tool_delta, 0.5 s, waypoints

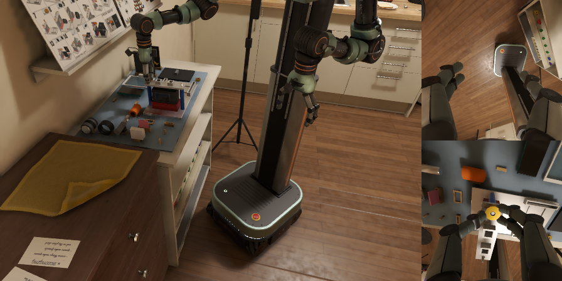R -259 627 1189, 0 100 0, -4 0 100, 17, tips 0 -17 144, 12 18 146, -12 16 146. L 282 535 803, 0 100 0, -66 0 75, 100, tips 0 60 146, 12 -58 147, -12 -58 147. Base. Camera 789, 2 63 77, 100 -2 0

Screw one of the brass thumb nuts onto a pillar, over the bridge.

R502499502501500541485t500512495i500488496m500493498 L501500500500500500501t500499500i500500500m500500500 B500500500
